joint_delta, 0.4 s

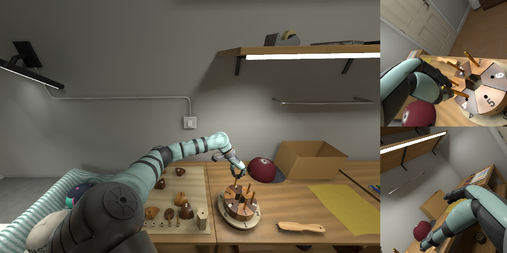R joints -33 25 9 127 120 -29 11, 321 -274 1075, 49 87 -2, 87 -49 6, 81, tips 13 -10 103, 18 89 104, 3 90 105. L joints 47 50 -40 76 118 -79 -32, 525 226 1015, 1 -4 -100, -29 96 -4, 1, tips 13 -31 104, 18 -46 105, 4 -44 105. Torso joints 379. Base. Head 46 28. Camera 65 66 1538, 60 64 -48, 72 -69 -1

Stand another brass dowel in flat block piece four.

R500500501500501499500500t500500500i500500500 L523471495458486504495499t501497499i499502500m500500500 B500500500 E500500
